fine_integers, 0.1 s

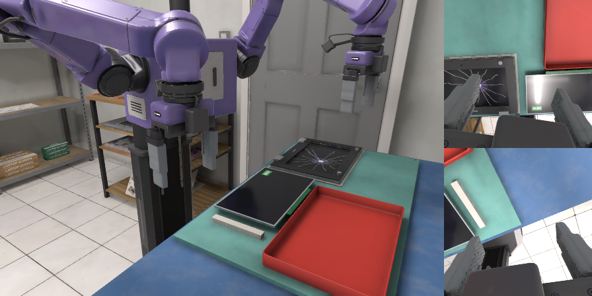R 463 -297 178, 0 0 -100, 0 -100 0, 94. L 551 147 240, 0 0 -100, 0 -100 0, 94. Base. Camera 871 -586 400, -69 63 -35, 68 74 -1
46287,-29740,17803,31412,0,-27,9400,55089,14747,23951,31408,1,-18,9400,0,0,0

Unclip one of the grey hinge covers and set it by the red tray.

46219,-29770,17831,31416,-1,0,9400,55037,14697,23974,31417,-1,-3,9400,-15,-1,947
